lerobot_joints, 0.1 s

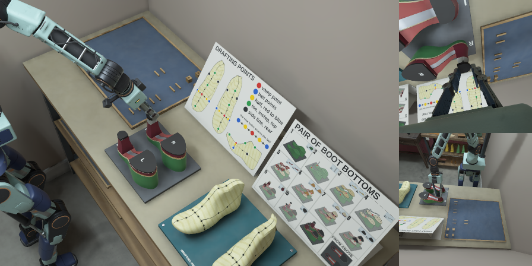R joints 39 30 -3 104 38 32 -71, 520 -318 156, 44 0 -90, 0 100 1, 33. Torso joints 412. Base. Camera 8 -1260 1323, 39 50 -77, 79 -61 1
{"j1.pos": 38.6, "j2.pos": 29.7, "j3.pos": -3.3, "j4.pos": 103.9, "j5.pos": 37.9, "j6.pos": 31.7, "j7.pos": -70.9, "grip.pos": 24, "t1.pos": 412.1, "forward.pos": 0.0, "left.pos": 0.0, "turn_left.pos": 0.0}

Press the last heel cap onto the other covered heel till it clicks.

{"j1.pos": 38.7, "j2.pos": 29.9, "j3.pos": -3.2, "j4.pos": 103.8, "j5.pos": 38.0, "j6.pos": 31.5, "j7.pos": -71.0, "grip.pos": 14, "t1.pos": 412.1, "forward.pos": 0.0, "left.pos": 0.0, "turn_left.pos": 0.0}
